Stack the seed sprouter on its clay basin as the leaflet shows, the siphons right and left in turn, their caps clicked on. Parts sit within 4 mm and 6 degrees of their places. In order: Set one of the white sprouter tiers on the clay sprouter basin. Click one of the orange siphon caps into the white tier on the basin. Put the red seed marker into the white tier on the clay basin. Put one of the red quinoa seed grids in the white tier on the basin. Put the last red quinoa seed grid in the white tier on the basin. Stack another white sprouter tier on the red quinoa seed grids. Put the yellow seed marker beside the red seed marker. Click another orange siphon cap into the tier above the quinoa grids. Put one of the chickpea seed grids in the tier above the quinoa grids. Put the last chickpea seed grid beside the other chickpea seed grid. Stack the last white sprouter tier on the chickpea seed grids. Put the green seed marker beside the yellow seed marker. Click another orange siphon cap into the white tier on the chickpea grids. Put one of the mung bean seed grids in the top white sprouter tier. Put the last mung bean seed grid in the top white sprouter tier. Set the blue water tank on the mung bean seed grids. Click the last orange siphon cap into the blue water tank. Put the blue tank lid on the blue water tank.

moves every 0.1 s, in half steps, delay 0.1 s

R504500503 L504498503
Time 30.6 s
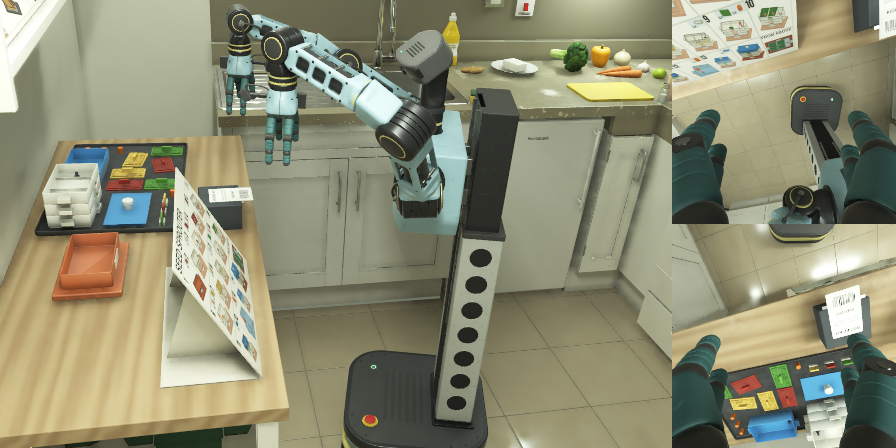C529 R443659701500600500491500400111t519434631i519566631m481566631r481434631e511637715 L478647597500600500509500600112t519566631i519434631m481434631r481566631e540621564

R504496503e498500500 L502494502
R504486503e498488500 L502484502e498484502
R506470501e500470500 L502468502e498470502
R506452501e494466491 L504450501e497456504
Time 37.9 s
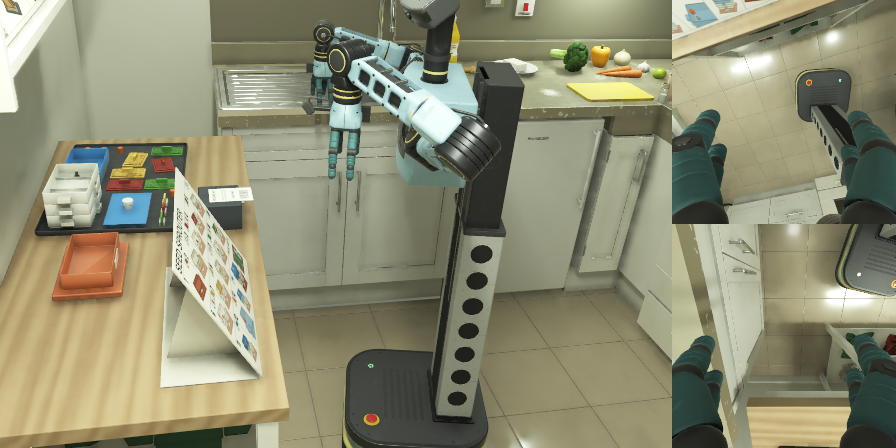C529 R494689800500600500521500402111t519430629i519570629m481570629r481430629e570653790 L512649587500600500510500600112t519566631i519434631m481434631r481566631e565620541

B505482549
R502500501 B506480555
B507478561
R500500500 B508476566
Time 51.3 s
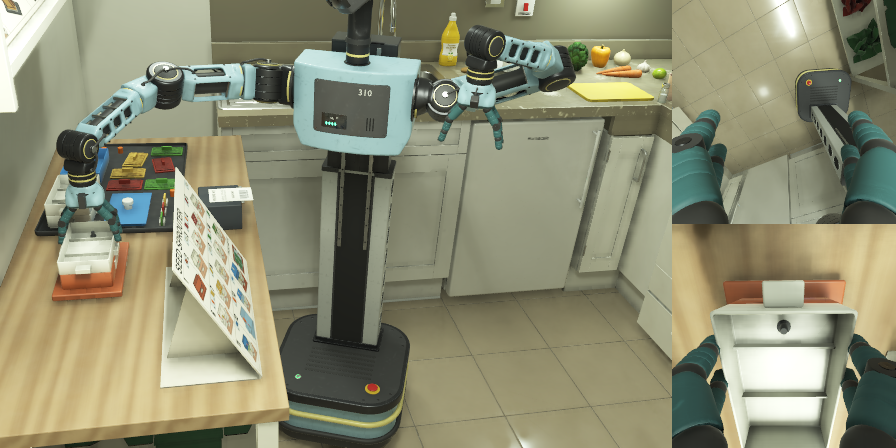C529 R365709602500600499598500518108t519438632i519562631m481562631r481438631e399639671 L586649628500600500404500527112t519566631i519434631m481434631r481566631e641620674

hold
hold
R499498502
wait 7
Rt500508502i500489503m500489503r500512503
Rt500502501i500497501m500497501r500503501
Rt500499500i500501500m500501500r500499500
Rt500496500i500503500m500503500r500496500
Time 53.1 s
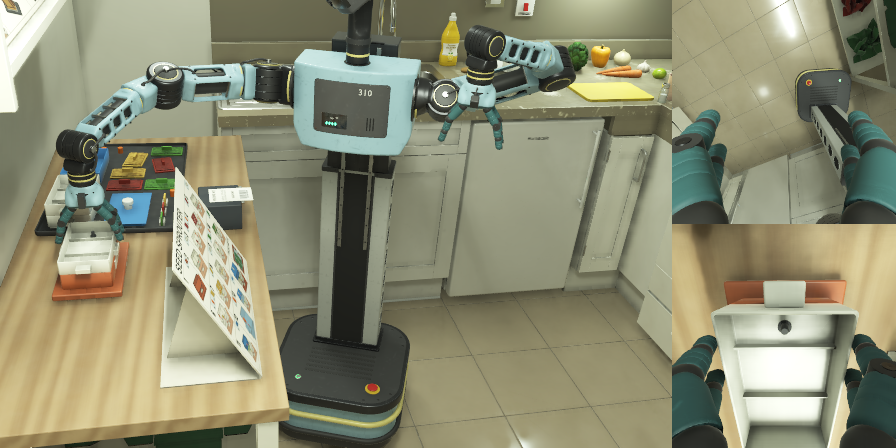C529 R365709602500600498598500518111t519431629i519569629m481569629r481431630e399639670 L586649628500600500404500527112t519566631i519434631m481434631r481566631e641620674

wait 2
R501496503
R503482503
R504466506
R500450525500502500500
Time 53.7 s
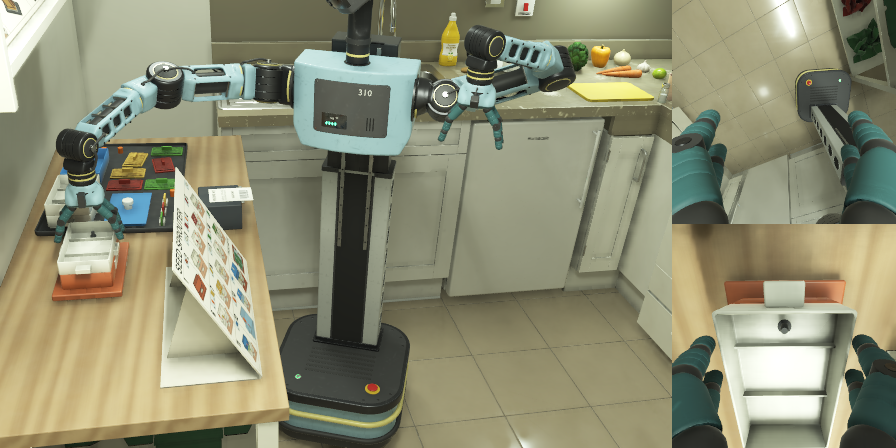C529 R365708602500600498598500518111t519431629i519569629m481569629r481430629e399639671 L586649628500600500404500527112t519566631i519434631m481434631r481566631e641620674

R492442552500506500500t500505502i500497502m500497502r500506502
R483456598502512501500t500511502i500491502m500491502r500512502
R479476634502516501500i500491502m500491502
R473492662501518498500t500513501i500486501m500486501r500514501
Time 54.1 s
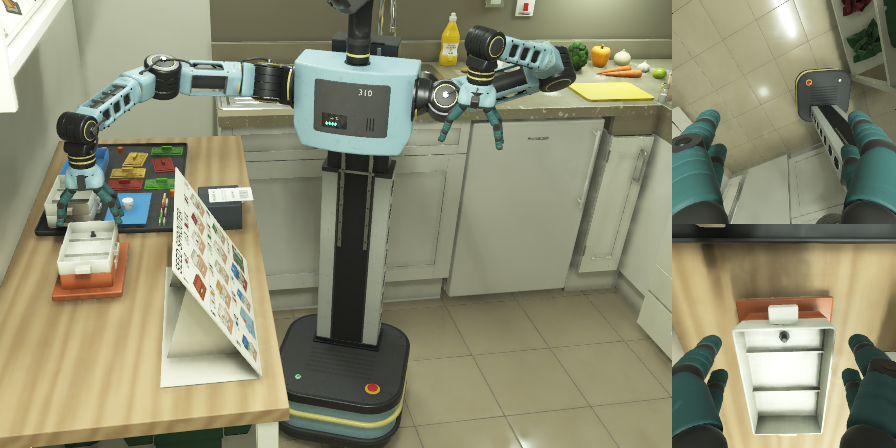C529 R364700611499600498599501515110t519438631i519564630m481564631r481438631e396636679 L586649628500600500404500527112t519566631i519434631m481434631r481566631e641620674

R472500672501518498500t500512500i500487500m500487500r500512500
R471504676501520498500t500512500i500488500m500488500r500512500
R471506676503520499500t500511500i500488500m500489500r500511500
R472508679503520499500t500511500i500488500m500488500r500511500
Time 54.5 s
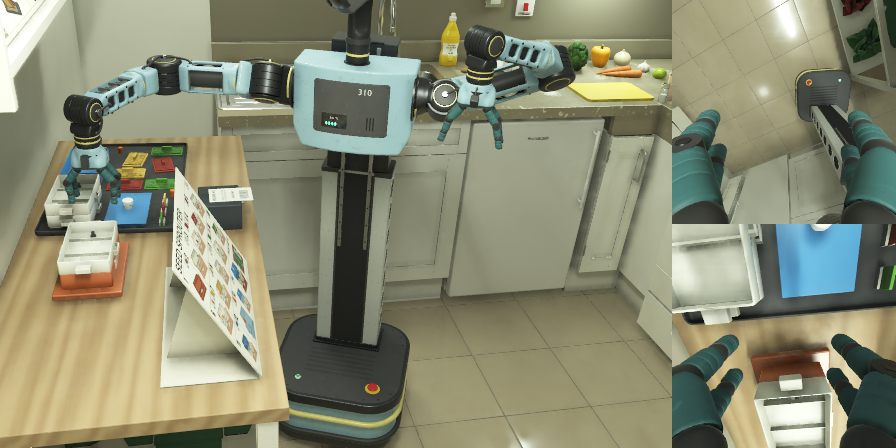C529 R359700637500600498600501505080t519453631i519550631m481550631r481452631e392643704 L585649628500600500404500527112t519566631i519434631m481434631r481566631e641620674

R471510681503520499500t500511500i500488500m500488500r500511500
R471512681503520499500t500511500i500488500m500488500r500511500
R469512682504520499500t500512500i500488500m500488500r500512500e553554603
R469512682504522499500t500512500i500488500m500488500r500512500e555546591
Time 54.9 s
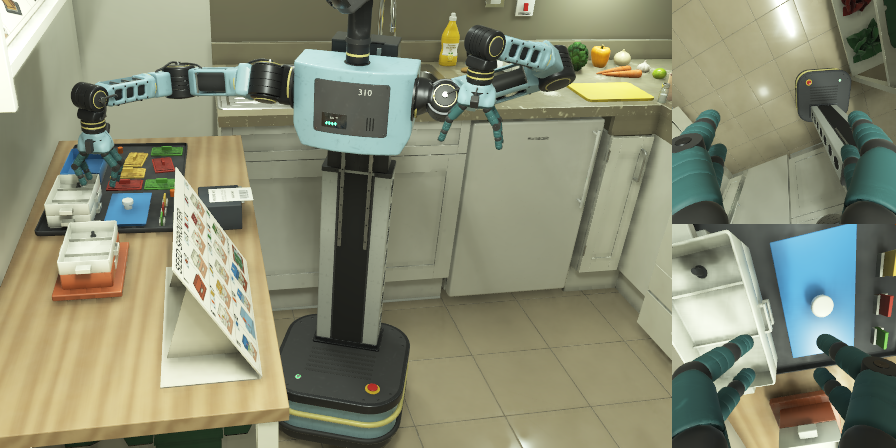C529 R354701664500600498600500494053t519467631i519536631m481536631r481464631e397654725 L586649628500600500404500527112t519566631i519434631m481434631r481566631e641619674

R469514680504522499500t500505500i500488500m500488500r500512500e558526588
R469514680504520499500t500506500i500495500m500495500r500506500e555506580
R469512680504520501500i500495500m500494500r500505500e555498574
R469512680504520501500t500505499i500495499m500495499r500505499e550500562
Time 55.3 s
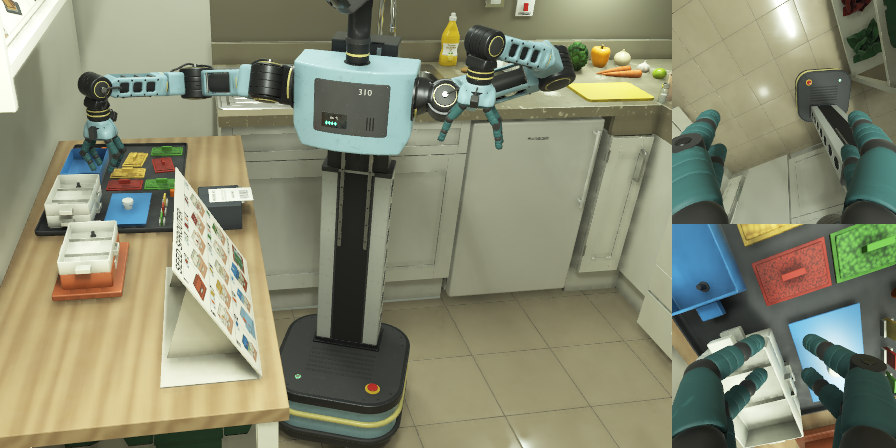C529 R349703691500600499599500483032t519476631i519525631m481525631r481476631e406660739 L586649628500600500404500527112t519566631i519434631m481434631r481566631e641620674

R469512680502520501500t500501500i500497500m500497500r500502500e546500552
R469512680502520501500r500501500e539498541
R469514680502520501500e529494531
R469516680504520501500e520492522
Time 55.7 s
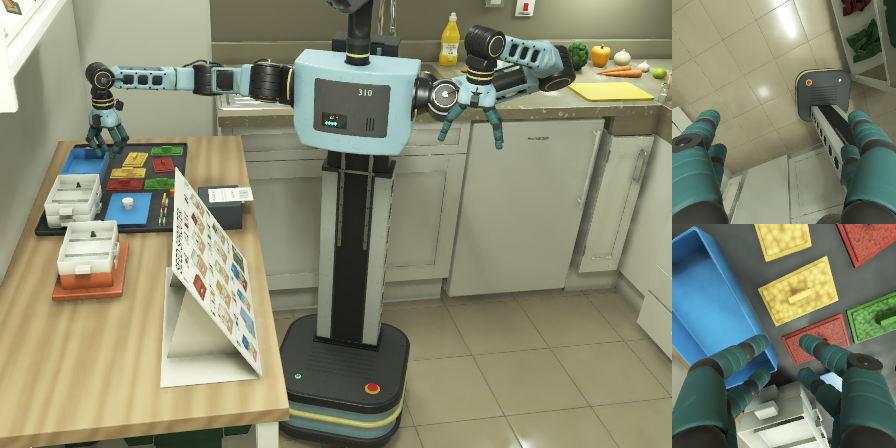C529 R343705718500600499596500473027t519478631i519522631m481522631r481478631e413660747 L586649628500600500404500527112t519566631i519434631m481434631r481566631e641620674

R470520678504520501500e509490511
R472530672504520501500e496490501
R474540660502518501500e483488488
R480546631504516501500e475494481
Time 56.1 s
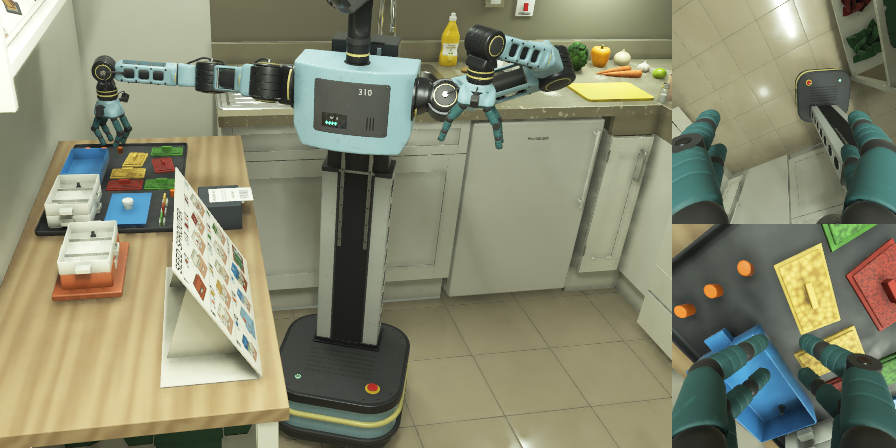C529 R338709745500600499593499463027t519478631i519522631m481522631r481478631e415658750 L586649628500600500404500527112t519566631i519434631m481434631r481566631e641620674

R486542595
R491528556
R496514528
hold
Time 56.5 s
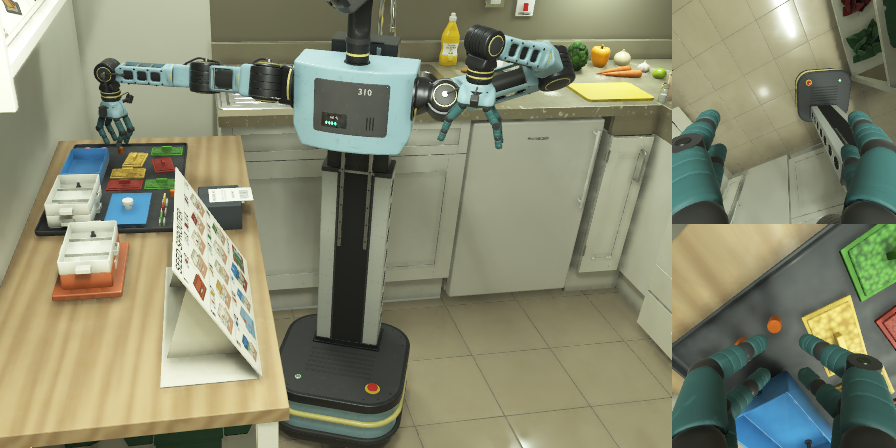C529 R336715759500600499591499458027t519478631i519522631m481522631r481478631e411658746 L585649628500600500404500527112t519566631i519434631m481434631r481566631e641620674

R501500503502502501500
hold
hold
R495510502500494500500
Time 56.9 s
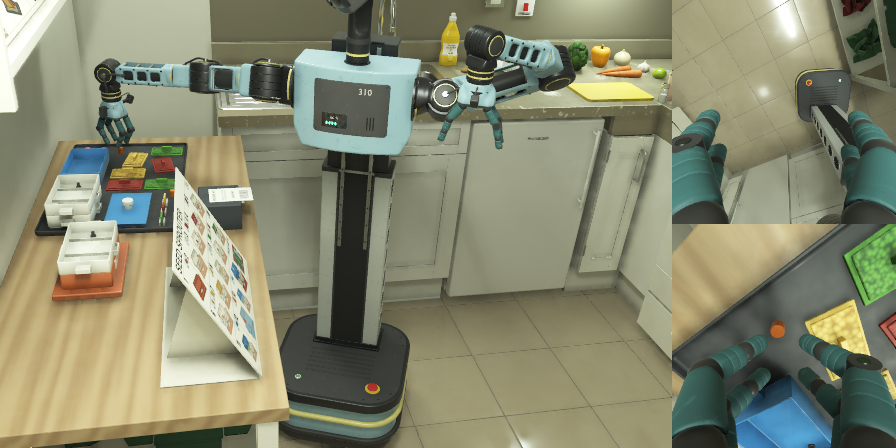C529 R336716760500600500590500457027t519478631i519522631m481522631r481478631e411658746 L586649628500600500404500527112t519566631i519434631m481434631r481566631e641620674

R492522506500488500500
R492532506
R495536502
R497534501
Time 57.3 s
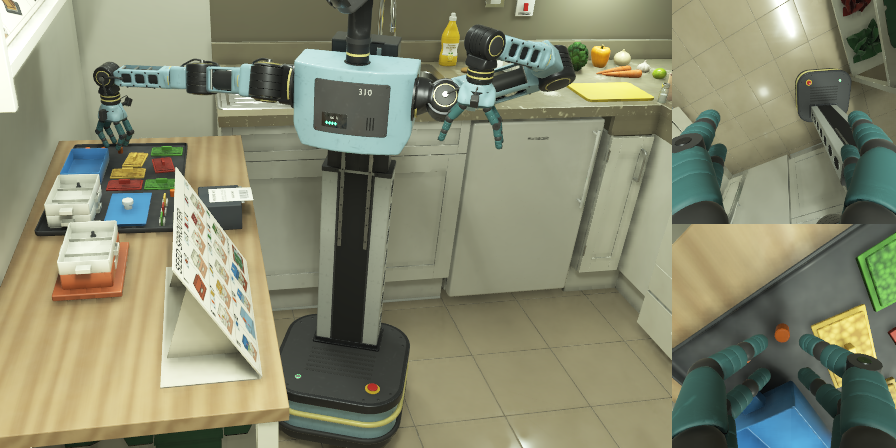C529 R335719761500600500592500462027t519478631i519522631m481522631r481478631e409658744 L586649628500600500404500527112t519566631i519434631m481434631r481566631e641620674

R500530500
R502520501
hold
hold
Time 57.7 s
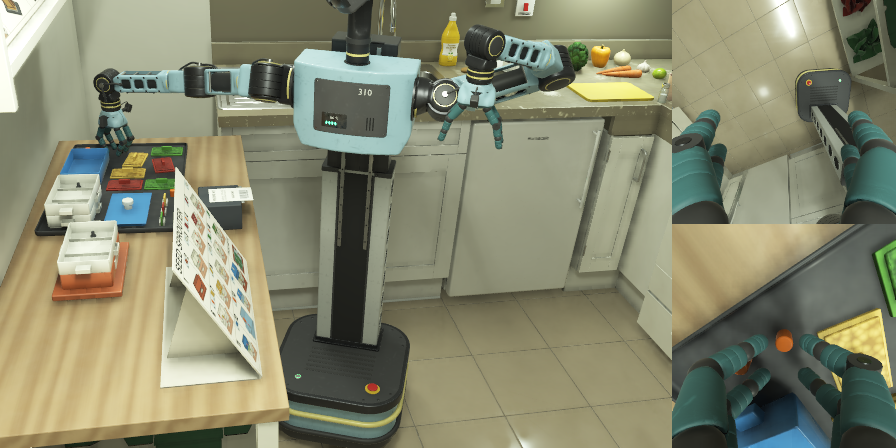C529 R334724761500600500593500462027t519478631i519522631m481522631r481478631e408659742 L586649628500600500404500527112t519566631i519434631m481434631r481566631e641620674

Rt500506500i500495500m500494500r500505500
hold
Rt500506500i500495500m500494500r500505500
Rt500506500i500495500m500494500r500505500
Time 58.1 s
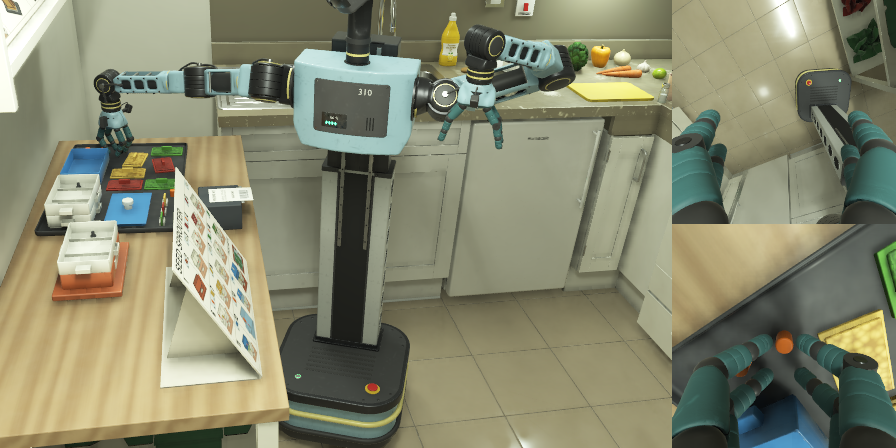C529 R334724761500600500593500462018t519483631i519518631m481517631r481482631e408660742 L586649628500600500404500527112t519566631i519434631m481434631r481566631e641620674

Rt500506500i500495500m500494500r500505500
Rt500506500i500495500m500494500r500505500
Rt500500499i500500499m500494500r500505500
Rm500494500r500505500
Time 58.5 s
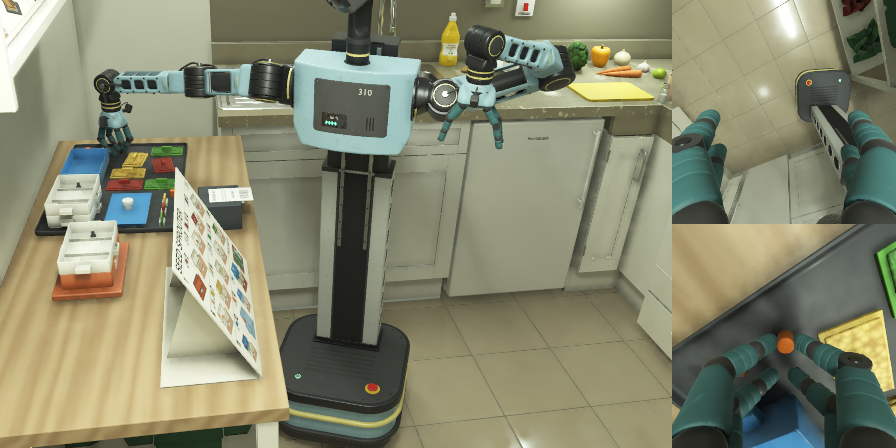C529 R334724761500600500593500462012t519488632i519516632m481511631r481488631e408660742 L586649628500600500404500527112t519566631i519434631m481434631r481566631e641620674

Ri500499499m500494500r500505500
Rr500506500
Rt500503499i500495499m500496498r500504498
Rt500509497i500486495m500487493r500512494
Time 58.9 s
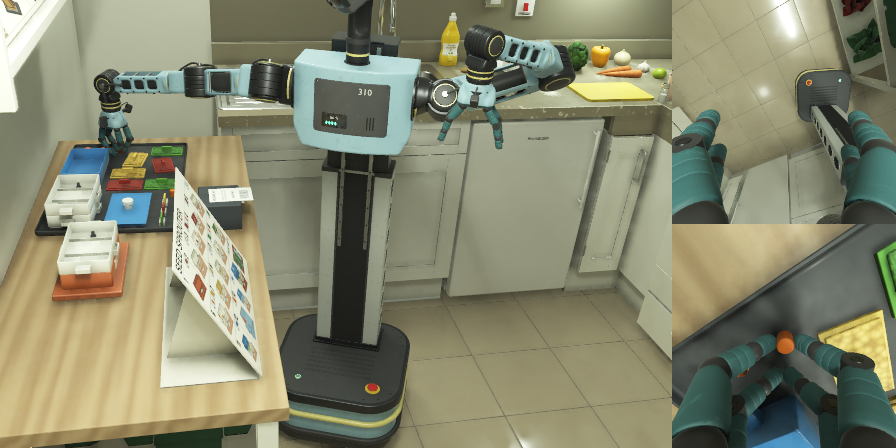C529 R334724761500600500593500462014t519486631i519516631m481506632r481492632e408660742 L586649628500600500404500527112t519566631i519434631m481434631r481566631e641620674

Rt500515494i500478490m500479487r500520488
Rt500516493i500477489m500478486r500522487
Ri500477488m500478486r500522487
hold
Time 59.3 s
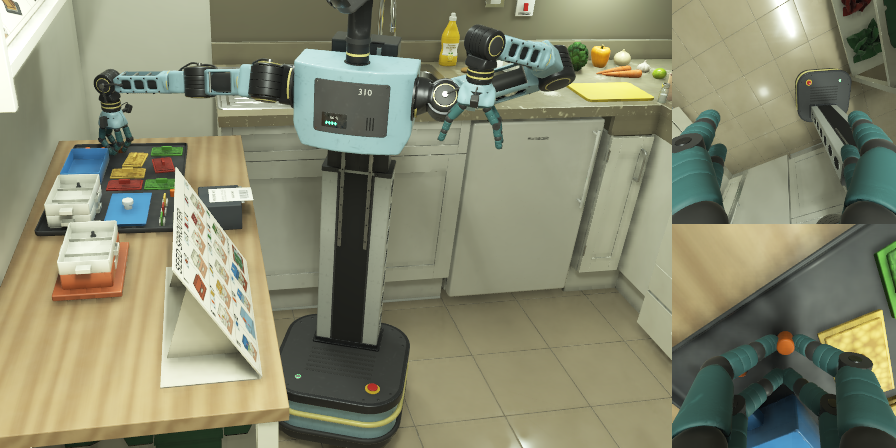C529 R334724761500600500593500462009t519489630i519514631m481504630r481494630e408660742 L586649628500600500404500527112t519566631i519434631m481434631r481566631e641620674

hold
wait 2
R501500496
hold
hold
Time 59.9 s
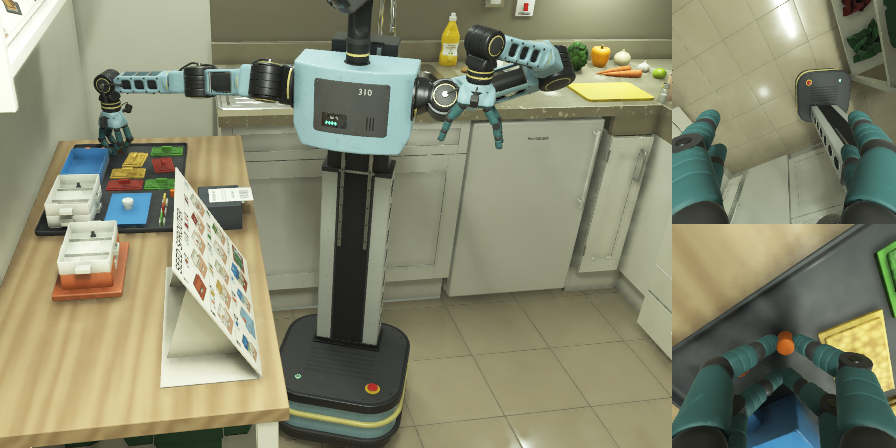C529 R334724761500600500593500462009t519489630i519514631m481504630r481494630e408660742 L586649628500600500404500527112t519566631i519434631m481434631r481566631e641620674

hold
hold
R503478499
R503456499
R504428489500498500500
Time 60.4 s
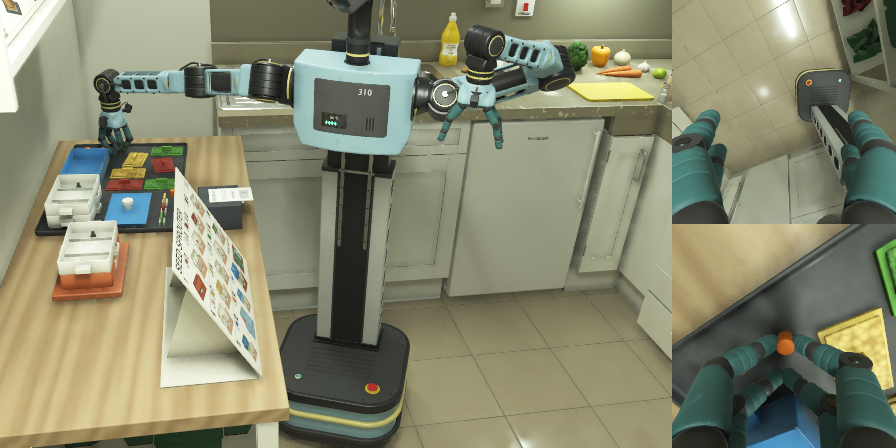C529 R334723760500600500593500462009t519489630i519514631m481504630r481494630e408660742 L585649628500600500404500527112t519566631i519434631m481434631r481566631e641620674

R507412473500496500500
R516418429500492500500e528488535
R524432383500488500500e531502532
R532454348500484500500e526512524
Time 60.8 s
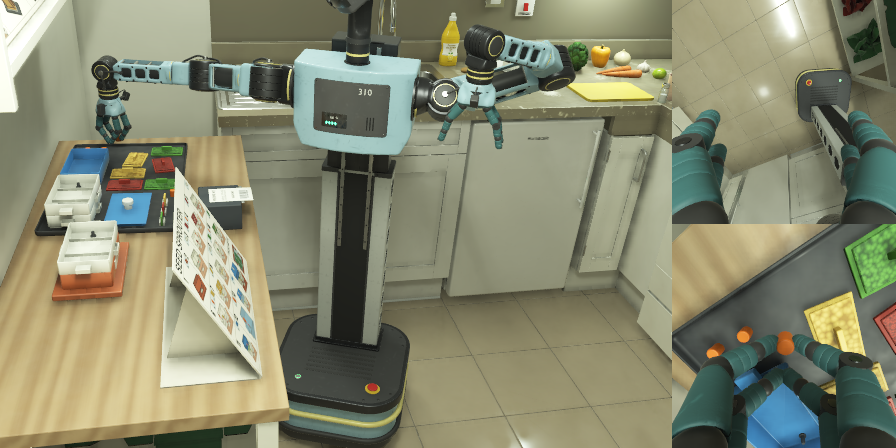C529 R335711755500600501593500464009t519489630i519514631m481504630r481494630e411656746 L586649628500600500404500527112t519566631i519434631m481434631r481566631e641619674

R536468328498482499500e514518509
R537478320498482499500e501516496
R538482318496482499500e485514482
R538482318496480499500e474508472
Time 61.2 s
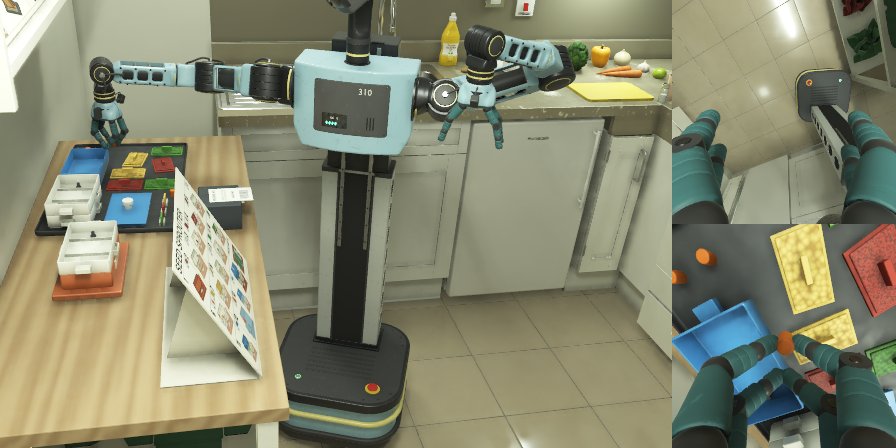C529 R340706729499600501596501473009t519489630i519514631m481504630r481494630e414658749 L586649628500600500404500527112t519566631i519434631m481434631r481566631e641619674

R538482316497480497500e464500462
R538482316498480499500e457494453
R538482316498480499500e450490442
R538482316498480499500e447484433
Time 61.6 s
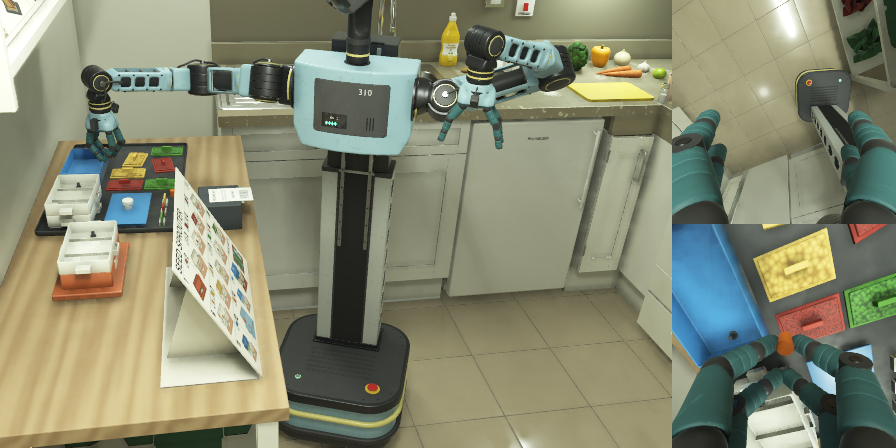C529 R346704702499600501599501483009t519489630i519514631m481504630r481494630e410659744 L586649628500600500404500527112t519566631i519434631m481434631r481566631e641620674

R538482316498480499500e443478421
R538482318498482499500e442470410
R538482318498482499500e444462400
R538482318498480499500e448454389
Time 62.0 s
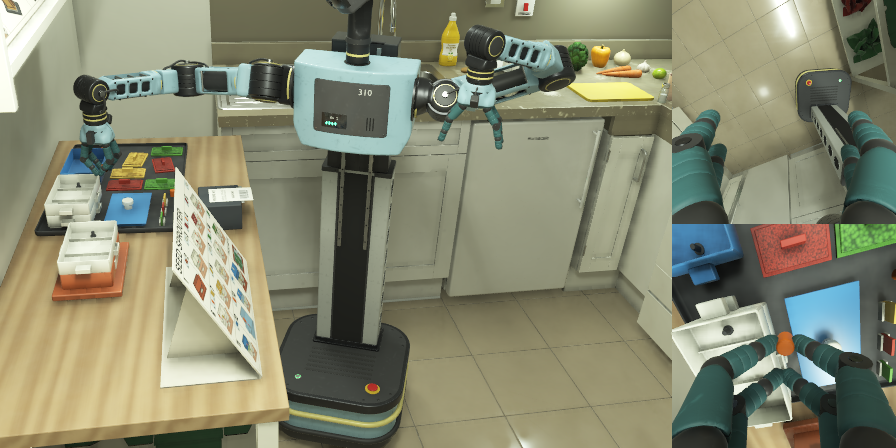C529 R351701674499600501600501493009t519489630i519514631m481504630r481494630e401656733 L586649628500600500404500527112t519566631i519434631m481434631r481566631e641620674

R538484318498480499500
R538486316498480499500
R538486318498482499500
R538486316498482499500
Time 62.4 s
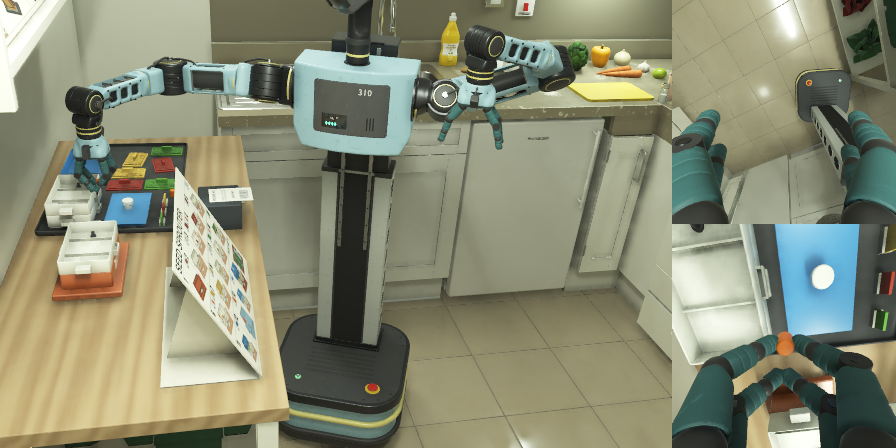C529 R356699646500600501600500504009t519489630i519514631m481504630r481494630e394648715 L586649628500600500404500527112t519566631i519434631m481434631r481566631e641620674

R540488319496480501500e503448338
R538492323496480501500
R536498335497482503500
R527512374497488503500
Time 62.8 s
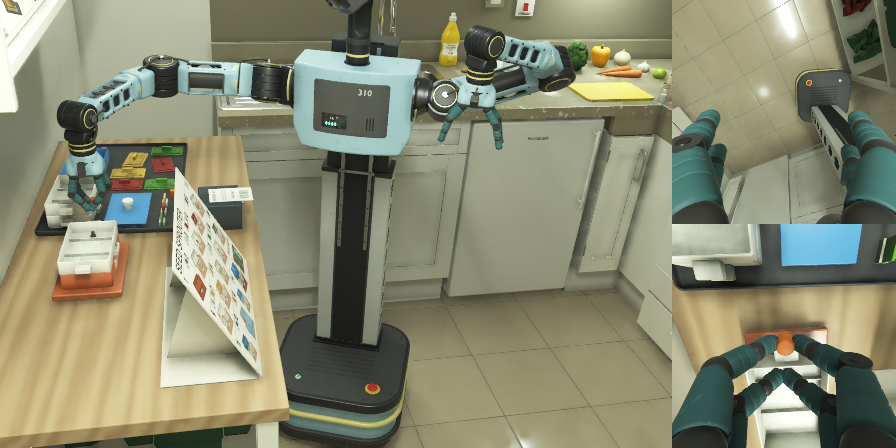C529 R362698618501600501599499514009t519489630i519514631m481504630r481494630e393640690 L586649628500600500404500527112t519566631i519434631m481434631r481566631e641620674

R520526418497492501500
R510526459
hold
hold
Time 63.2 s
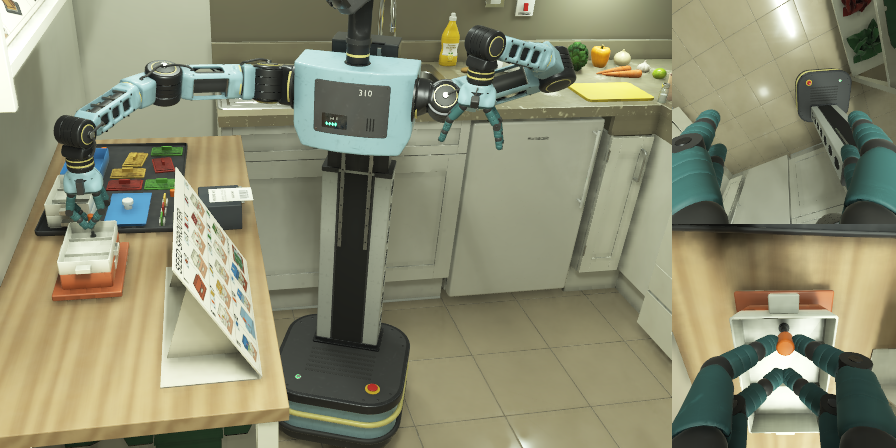C529 R365701605500600501598499518009t519489630i519514631m481504630r481494630e398639674 L586649628500600500404500527112t519566631i519434631m481434631r481566631e641620674

hold
hold
R502498501499500502500
R502502501
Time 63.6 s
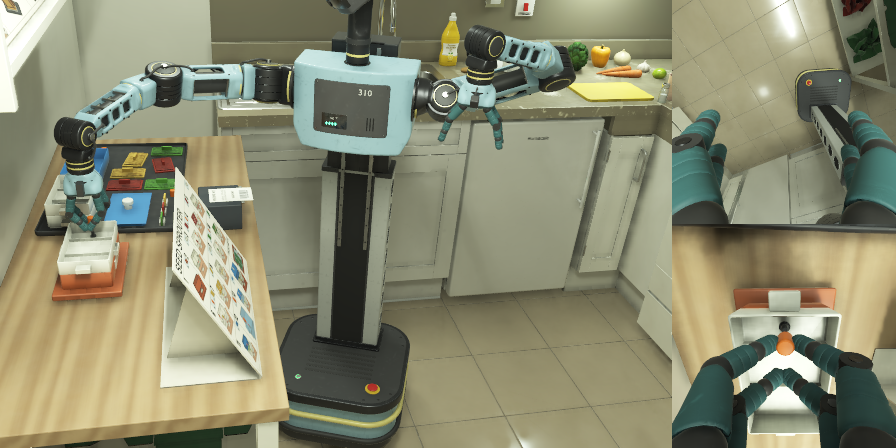C529 R365702604500600500598500518009t519489630i519514631m481504630r481494630e398639673 L586649628500600500404500527112t519566631i519434631m481434631r481566631e641620674

R501506503
R501510503
R501512503
R501512503
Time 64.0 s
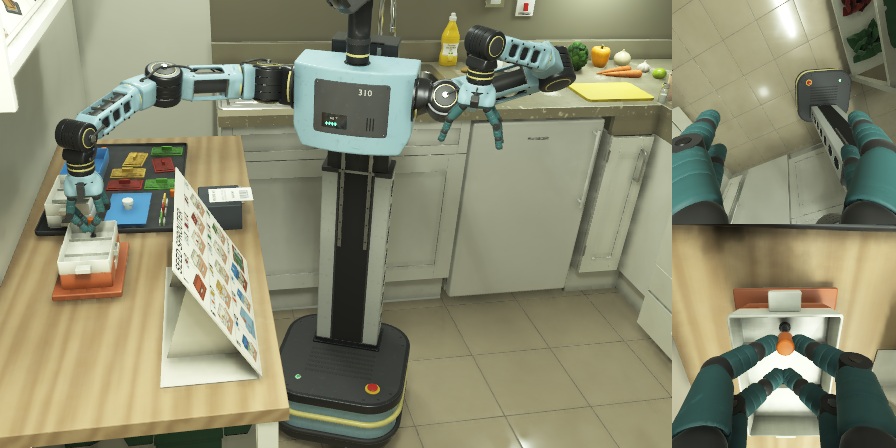C529 R365703604500600500598500518009t519489630i519514631m481504630r481494630e398639673 L586649628500600500404500527112t519566631i519434631m481434631r481566631e641620674

R501512503
R501512503
R501512503
R501512503
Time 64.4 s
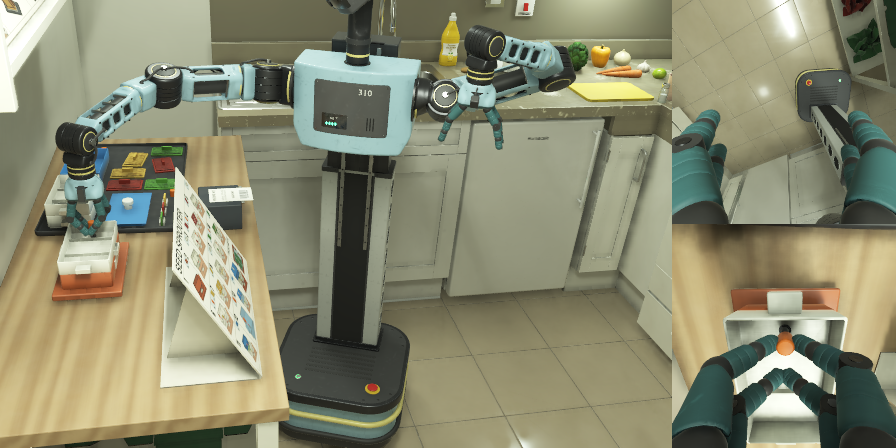C529 R365705604500600500598500518009t519489630i519514631m481504630r481494630e398640673 L586649628500600500404500527112t519566631i519434631m481434631r481566631e641620674

R501512503
R501512503
R501512503
R501512503
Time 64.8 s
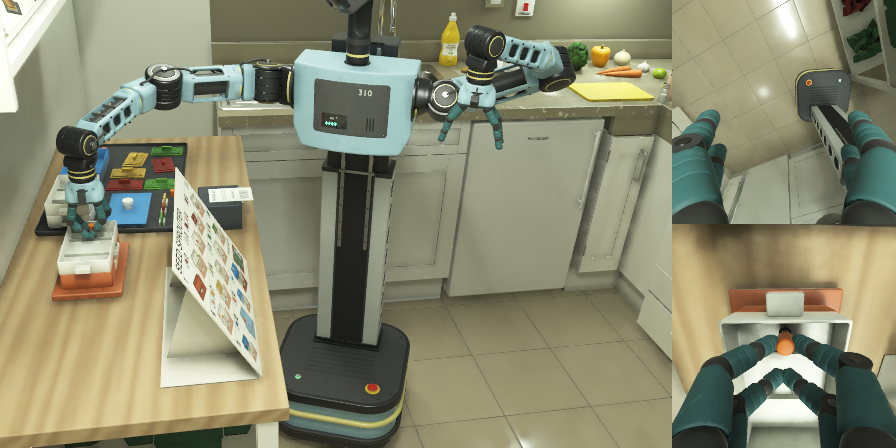C529 R365707604500600500598500518009t519489630i519514631m481504630r481494630e398641673 L586649628500600500404500527112t519566631i519434631m481434631r481566631e641620674

R501512503
hold
R502504501
hold
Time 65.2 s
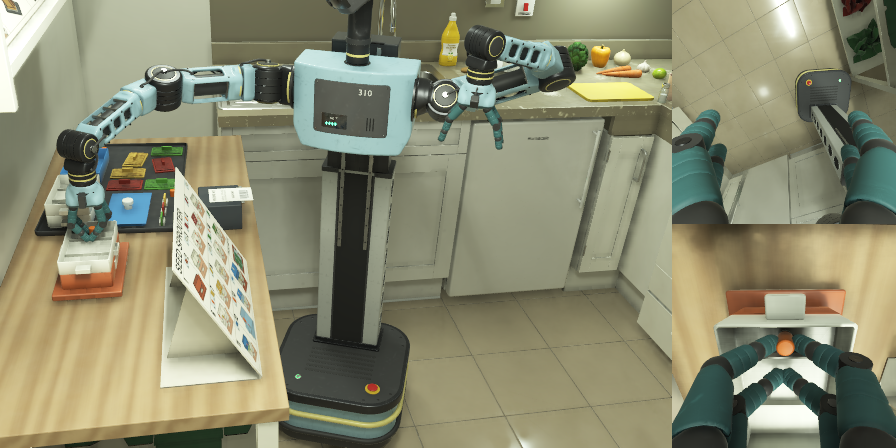C529 R364709605500600500598500518009t519489630i519514631m481504630r481494630e398642673 L586649628500600500404500527112t519566631i519434631m481434631r481566631e641620674

hold
hold
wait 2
R503498503
hold
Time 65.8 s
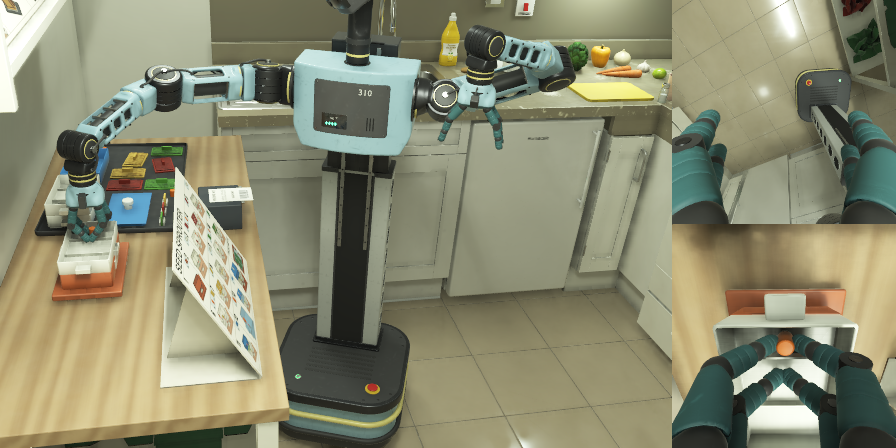C529 R365709604500600500598500518009t519489630i519514631m481504630r481494630e398642672 L586649628500600500404500527112t519566631i519434631m481434631r481566631e641620674

hold
R501498503
hold
hold
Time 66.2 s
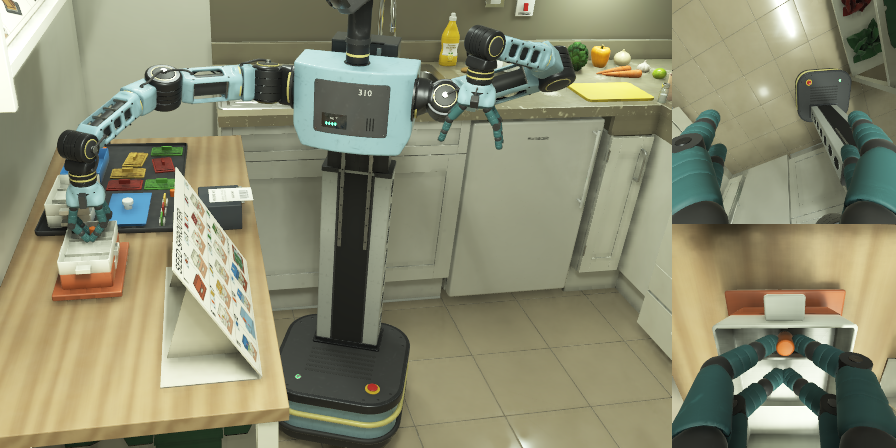C529 R365709605500600500598500518009t519489630i519514631m481504630r481494630e398642673 L586649628500600500404500527112t519566631i519434631m481434631r481566631e641620674

R501500503t500521489i500468481m500470478r500530479
R501504503t500522488i500466479m500468476r500532477
R501508503i500466478m500468475r500533476
R501510503t500522488
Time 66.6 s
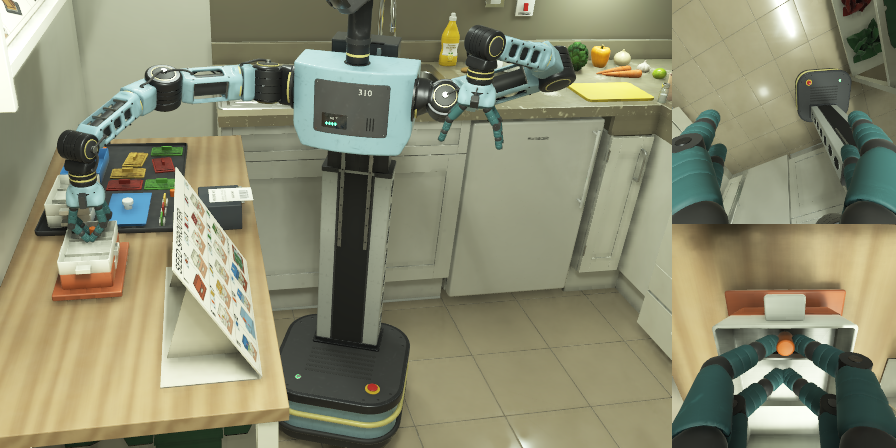C529 R365710605500600500598500518008t519489630i519514631m481504630r481494630e398642673 L586649628500600500404500527112t519566631i519434631m481434631r481566631e641620674

R501512503
R501516503
Ri500466478
R502514501
